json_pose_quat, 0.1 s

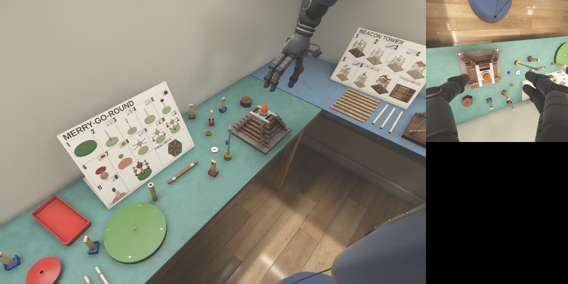R 721 8 283, -11 30 -95, -27 91 32, 114, tips 0 -68 177, 15 68 178, -15 68 178. Base. Camera 81 534 783, 64 -25 -72, -35 -94 1
{"arm": {"position": [0.721, 0.008, 0.283], "rotation": [0.031, 0.141, -0.977, -0.158], "gripper": 0.114, "thumb": [0.000, -0.068, 0.177], "index": [0.015, 0.068, 0.178], "middle": [-0.015, 0.068, 0.178]}, "base": [0.000, 0.000, 0.000]}

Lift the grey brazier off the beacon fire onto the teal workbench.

{"arm": {"position": [0.740, 0.020, 0.265], "rotation": [0.021, 0.163, -0.980, -0.116], "gripper": 0.100, "thumb": [0.000, -0.062, 0.177], "index": [0.015, 0.061, 0.178], "middle": [-0.015, 0.061, 0.178]}}
